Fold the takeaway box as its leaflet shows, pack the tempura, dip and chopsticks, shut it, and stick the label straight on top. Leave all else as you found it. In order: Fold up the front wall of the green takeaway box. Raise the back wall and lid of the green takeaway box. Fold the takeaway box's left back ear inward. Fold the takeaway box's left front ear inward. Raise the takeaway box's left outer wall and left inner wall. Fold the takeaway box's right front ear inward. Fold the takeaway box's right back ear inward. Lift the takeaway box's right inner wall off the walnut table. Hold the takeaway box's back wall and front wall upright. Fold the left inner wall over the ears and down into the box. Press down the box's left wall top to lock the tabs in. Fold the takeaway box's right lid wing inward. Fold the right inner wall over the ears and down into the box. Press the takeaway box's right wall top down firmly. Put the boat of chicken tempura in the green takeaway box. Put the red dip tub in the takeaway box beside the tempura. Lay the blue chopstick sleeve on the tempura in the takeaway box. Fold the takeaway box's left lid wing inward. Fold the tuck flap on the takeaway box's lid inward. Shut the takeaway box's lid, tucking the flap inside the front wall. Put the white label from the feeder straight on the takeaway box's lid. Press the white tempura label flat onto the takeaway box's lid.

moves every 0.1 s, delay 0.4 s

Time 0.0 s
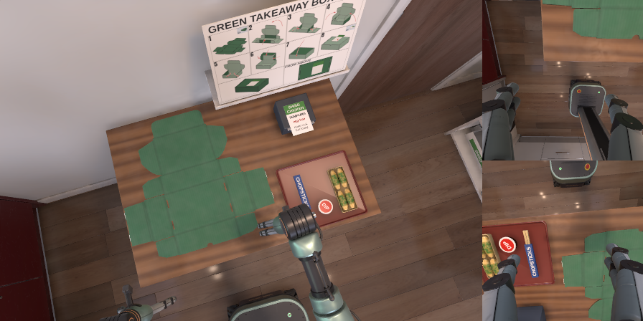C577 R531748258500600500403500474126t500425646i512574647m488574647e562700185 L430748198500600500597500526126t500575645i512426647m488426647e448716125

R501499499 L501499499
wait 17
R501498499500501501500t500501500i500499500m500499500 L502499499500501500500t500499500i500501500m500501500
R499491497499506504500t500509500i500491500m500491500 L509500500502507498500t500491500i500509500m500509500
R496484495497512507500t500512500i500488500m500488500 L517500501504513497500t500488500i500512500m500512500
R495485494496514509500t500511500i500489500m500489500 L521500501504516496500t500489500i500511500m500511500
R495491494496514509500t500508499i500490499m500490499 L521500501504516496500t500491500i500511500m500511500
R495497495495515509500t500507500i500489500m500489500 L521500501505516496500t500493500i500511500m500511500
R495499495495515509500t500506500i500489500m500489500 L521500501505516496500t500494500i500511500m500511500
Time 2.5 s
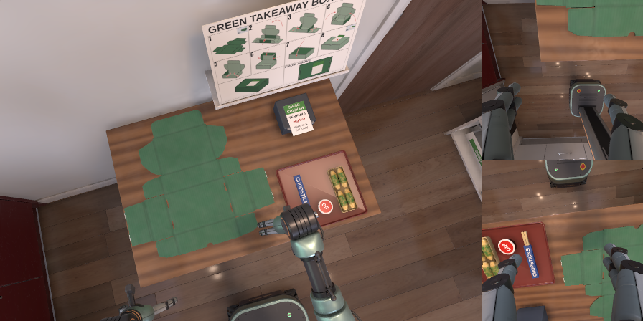C577 R531747258498600499403498478126t500427646i512571647m488571647e562700185 L432748198501600501598498522126t500573646i512428647m488428647e448717124

R496499495495514508500t500506500i500488500m500488500 L520498500505515496500t500494500i500511500m500511500
R495499495494514508500t500507500i500489497m500489497 L521494500505516496500t500494499i500511497m500511497
R495499495493515509500t500507500i500489493m500489493 L521492500505516496500t500493499i500511493m500511493
R496500494493514508500t500508500i500488487m500488487 L520492500506515496500t500492500i500509493m500509493
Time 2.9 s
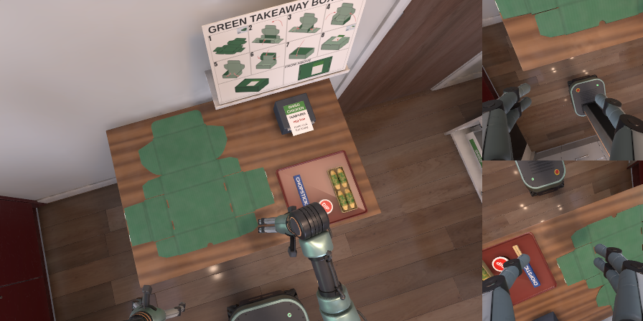C577 R527743256482598495402483503096t500441646i512555647m488555647e564701185 L442749199509599507599491495097t500559646i512445647m488445647e452719122

R496500494493513508500t500509497i500488486m500488486 L520492499506515496500t500491498i500505493m500505493
R496499494492513508500t500509494i500489490m500489490 L521493499506515496500t500491495i500503496m500503496
R496499495492514508500t500509490i500490495m500490495 L521493499507516496500t500491491
R496499495491514508500t500510488i500490499m500490499 L521493499508516497500t500496500i500503499m500503499
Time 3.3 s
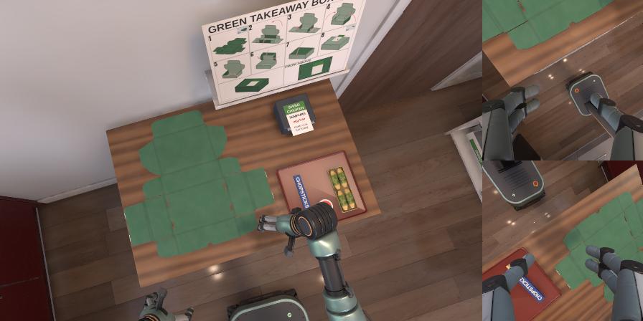C577 R525743254469595491408472526074t500449646i512540643m488540643e568703185 L451747200517598512595487470075t500551645i512459643m488459643e456720121

R497500494491513507500t500511489i500493500m500493500 L520494499507515497500t500492503i500507498m500507498
R497500494490513507500t500510493i500495500m500495500 L520496499508515497500t500500499i500499500m500499500
R497500495490512507500t500507497i500495500m500495500 L519498498508514497500t500497497i500501500m500501500
R497499495490512508500t500506499 L520500498508515497500t500493495i500503500m500503500
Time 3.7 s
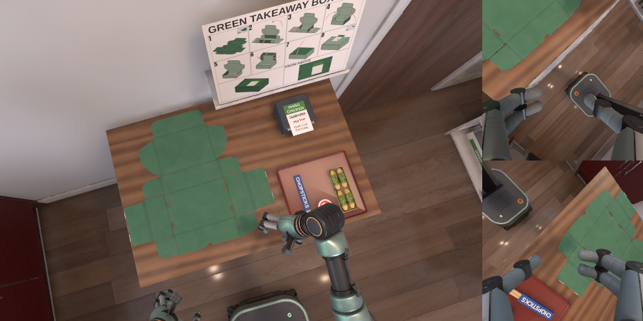C577 R522743252456589488419466548049t500461639i512527631m488527631e572705184 L459744200526595516584486448059t500540639i512463638m488463638e459721120

R498498494489512507500t500505500 L520500498509514497500t500501496i500498500m500498500
R498497494489512507500t500507500 L520499498509514497500i500497500m500497500
R499495494489511507500 L519498497509514498500
R499492495488510507500t500505500 L519499497510514498500
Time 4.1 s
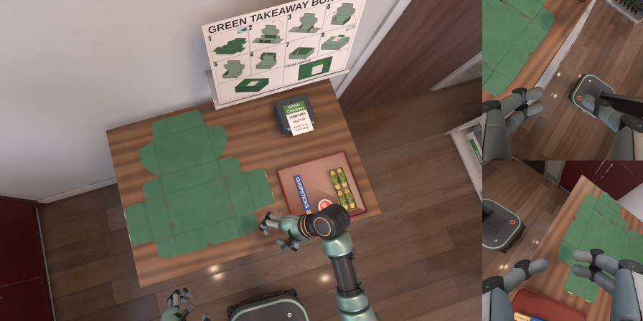C577 R520743250446583485432467565032t500471630i512521631m488521631e575707183 L467743200533592520572490431054t500537640i512466637m488466637e463723117

R499489495487510507500t500502499i500498499m500498499 L518497497510513497500
R499489495487510506500t500502500i500501500m500501500 L518494497510513497500
R500488494487509506500t500501500i500501500m500501500 L518492497511513498500
R500487494487509506500i500501500m500501500 L518490497511513498500
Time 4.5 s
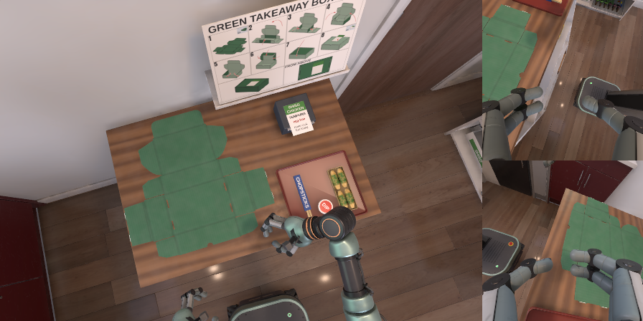C577 R519741247433572482450474583022t500479630i512518631m488518631e579709182 L477742199542587525553499415056t500537636i512464637m488464637e467724114

R501487494486509506500 L518490496511513498500
R501488495487508506500 L518490496511513499500
R501492496492504504500 L517489497512512499500
L516489496512512498500
